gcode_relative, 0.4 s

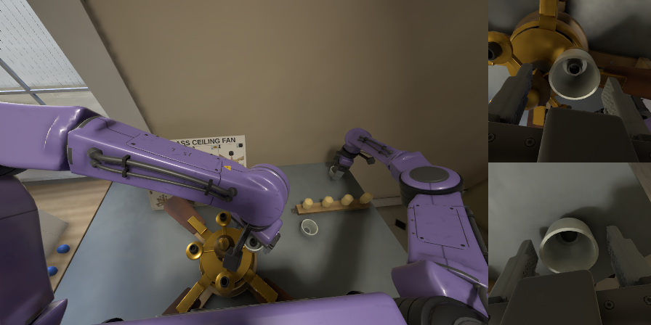R 597 -511 36, 0 0 -100, 87 -49 0, 81. L 264 -40 249, 3 2 -100, -70 -71 -4, 81. Base. Camera 129 -8 672, 66 -6 -75, -9 -100 0

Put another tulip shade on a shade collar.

T1 G91 G1 X0.0 Y0.3 Z-0.2 A0.1 B0.1 C0.0 S24.3
T2 G91 G1 X45.8 Y69.7 Z21.1 A0.0 B0.5 C0.0 S81.1
